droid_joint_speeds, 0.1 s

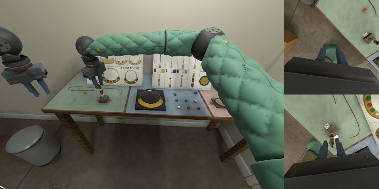R joints 100 -2 -93 93 -80 86 -154, 610 320 124, 0 0 -100, 93 -38 0, 25. L joints -15 81 38 135 99 -112 76, 453 501 180, 0 0 -100, 55 -83 0, 30. Torso joints 500. Head 7 41. Camera 144 17 488, 75 9 -66, 12 -99 0

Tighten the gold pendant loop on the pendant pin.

[-0.02, 0.01, 0.03, 0.02, -0.06, 0.02, -0.63, 0.77, 0.00, 0.00, 0.00, 0.00, 0.00, 0.00, 0.00, 0.73, 0.000, 0.00, 0.00]
